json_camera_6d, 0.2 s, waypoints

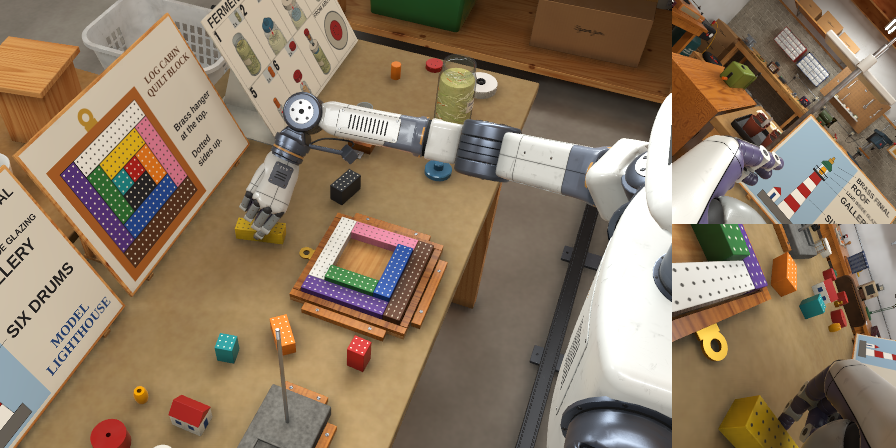R -137 2 1375, -43 61 67, -14 69 -71, 15, tips 15 26 125, 15 68 126, 7 44 74, -10 41 66, -21 39 60. L -176 359 739, -30 -66 69, 95 -20 22, 96, tips 15 12 123, 21 -106 124, 4 -106 125, -13 -107 122, -28 -104 102. Base. Camera 1043, 0 -68 -74
{"right": {"position": [-0.137, 0.002, 1.375], "rotation": [0.893, 0.399, 0.207, -0.142, 0.687, -0.712], "gripper": 0.015, "thumb": [0.015, 0.026, 0.125], "index": [0.015, 0.068, 0.126], "middle": [0.007, 0.044, 0.074], "ring": [-0.010, 0.041, 0.066], "little": [-0.021, 0.039, 0.060]}, "left": {"position": [-0.176, 0.359, 0.739], "rotation": [0.005, -0.722, -0.692, 0.954, -0.203, 0.219], "gripper": 0.096, "thumb": [0.015, 0.012, 0.123], "index": [0.021, -0.106, 0.124], "middle": [0.004, -0.106, 0.125], "ring": [-0.013, -0.107, 0.122], "little": [-0.028, -0.104, 0.102]}, "base": [0.000, 0.000, 0.000]}

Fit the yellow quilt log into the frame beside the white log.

{"right": {"position": [-0.137, -0.002, 1.370], "rotation": [0.893, 0.399, 0.207, -0.142, 0.688, -0.712], "gripper": 0.000, "thumb": [0.016, 0.037, 0.122], "index": [0.017, 0.057, 0.123], "middle": [0.007, 0.044, 0.071], "ring": [-0.010, 0.041, 0.063], "little": [-0.021, 0.039, 0.058]}, "left": {"position": [-0.176, 0.359, 0.739], "rotation": [0.005, -0.722, -0.692, 0.954, -0.203, 0.219], "gripper": 0.096, "thumb": [0.015, 0.012, 0.123], "index": [0.021, -0.106, 0.124], "middle": [0.004, -0.106, 0.125], "ring": [-0.013, -0.107, 0.122], "little": [-0.028, -0.104, 0.102]}, "base": [0.000, 0.000, 0.000]}
